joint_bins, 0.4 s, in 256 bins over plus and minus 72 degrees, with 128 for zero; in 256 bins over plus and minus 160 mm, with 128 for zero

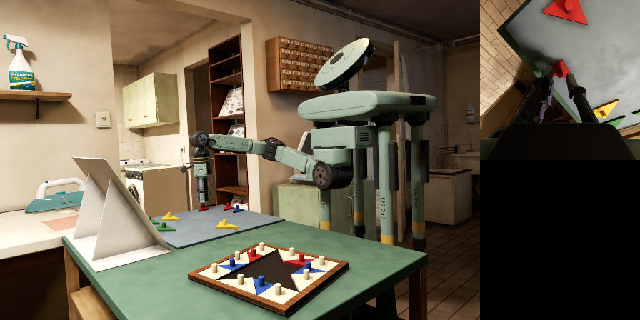R joints 100 104 -80 92 -76 99 26, 552 -413 59, 0 0 -100, 52 85 0, 24. Torso joints 580. Base. Camera 1194 773 294, -58 -81 -6, -81 58 -5

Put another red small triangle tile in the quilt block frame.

129 126 126 130 126 125 129 51 128 128 128 128
